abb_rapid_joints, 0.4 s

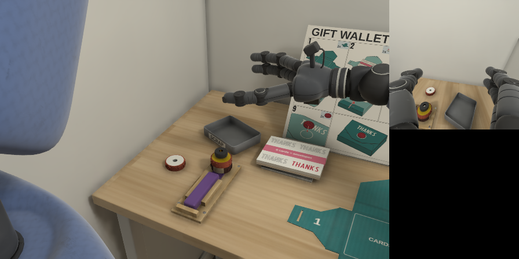R joints 118 30 -128 112 29 27 -172, 650 190 211, -24 96 -11, 97 25 7, 143, tips 0 -84 177, 15 82 179, -15 82 179. Torso joints 457. Camera 33 -228 553, 61 58 -53, 66 -75 -6
MoveAbsJ [118.5,30.5,-127.9,112.3,29.4,27.4,-171.7], vmax, fine, tool0;
g_MoveTo 143.4;
Set_thumb [0.0,-84.0,177.2];
Set_index [15.2,82.0,178.8];
Set_middle [-15.2,82.0,178.8];
Set_torso [457.1];

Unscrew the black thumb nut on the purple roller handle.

MoveAbsJ [131.6,28.3,-130.7,118.0,14.7,19.6,-161.6], vmax, fine, tool0;
g_MoveTo 116.6;
Set_thumb [0.0,-72.2,177.0];
Set_index [15.2,65.1,178.5];
Set_middle [-15.2,65.1,178.5];
